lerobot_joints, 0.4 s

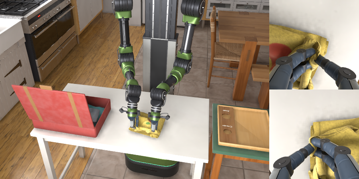R joints -23 9 82 -13 -59 -150, 536 -39 50, -10 7 -99, -99 4 10, 0, tips 0 -7 146, 12 3 147, -12 4 147. L joints -17 7 85 -10 -58 -156, 539 81 50, -10 -7 -99, 99 5 -10, 0, tips 0 7 145, 12 -6 147, -12 -4 146. Torso joints 713. Base. Camera 1838 304 1232, -80 -21 -56, -24 97 -1
{"right_j1.pos": -22.6, "right_j2.pos": 8.9, "right_j3.pos": 82.4, "right_j4.pos": -12.8, "right_j5.pos": -58.9, "right_j6.pos": -150.1, "right_grip.pos": 0, "right_thumb_x.pos": 0.0, "right_thumb_y.pos": -6.6, "right_thumb_z.pos": 146.0, "right_index_x.pos": 11.5, "right_index_y.pos": 3.2, "right_index_z.pos": 146.9, "right_middle_x.pos": -11.5, "right_middle_y.pos": 4.1, "right_middle_z.pos": 147.2, "left_j1.pos": -17.3, "left_j2.pos": 7.1, "left_j3.pos": 84.6, "left_j4.pos": -9.7, "left_j5.pos": -58.5, "left_j6.pos": -155.9, "left_grip.pos": 0, "left_thumb_x.pos": 0.0, "left_thumb_y.pos": 7.3, "left_thumb_z.pos": 145.4, "left_index_x.pos": 11.5, "left_index_y.pos": -6.2, "left_index_z.pos": 147.4, "left_middle_x.pos": -11.5, "left_middle_y.pos": -3.8, "left_middle_z.pos": 146.1, "t1.pos": 712.6, "forward.pos": 0.0, "left.pos": 0.0, "turn_left.pos": 0.0}

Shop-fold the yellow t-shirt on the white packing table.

{"right_j1.pos": -22.2, "right_j2.pos": 9.8, "right_j3.pos": 80.3, "right_j4.pos": -12.6, "right_j5.pos": -57.9, "right_j6.pos": -150.1, "right_grip.pos": 0, "right_thumb_x.pos": 0.0, "right_thumb_y.pos": 25.1, "right_thumb_z.pos": 124.3, "right_index_x.pos": 11.5, "right_index_y.pos": -22.0, "right_index_z.pos": 132.0, "right_middle_x.pos": -11.5, "right_middle_y.pos": -22.0, "right_middle_z.pos": 132.0, "left_j1.pos": -17.2, "left_j2.pos": 8.0, "left_j3.pos": 82.7, "left_j4.pos": -9.8, "left_j5.pos": -57.3, "left_j6.pos": -155.8, "left_grip.pos": 0, "left_thumb_x.pos": 0.0, "left_thumb_y.pos": -23.6, "left_thumb_z.pos": 125.1, "left_index_x.pos": 11.5, "left_index_y.pos": 21.9, "left_index_z.pos": 131.8, "left_middle_x.pos": -11.5, "left_middle_y.pos": 18.6, "left_middle_z.pos": 132.7, "t1.pos": 712.6, "forward.pos": 0.0, "left.pos": 0.0, "turn_left.pos": 0.0}
